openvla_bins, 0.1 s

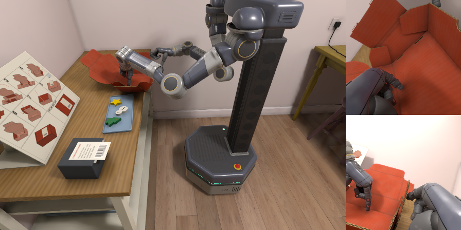R -120 -327 1172, -63 77 11, -76 -58 -29, 66, tips 15 -6 125, 15 106 124, 6 44 75, -10 41 66, -21 40 59. L -254 -191 1092, -18 77 61, 7 63 -77, 62, tips 19 9 123, 15 -93 126, 7 -44 74, -10 -40 66, -21 -39 59. Base. Camera 1310, -2 -78 -63

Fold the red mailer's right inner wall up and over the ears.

128 128 127 128 132 128 176 128 128 128 128 128 128 128 128 128 128 128 128 128 128 128 133 130 127 129 134 116 169 127 129 128 128 128 128 128 128 128 128 128 128 128 128 128 128 128 128
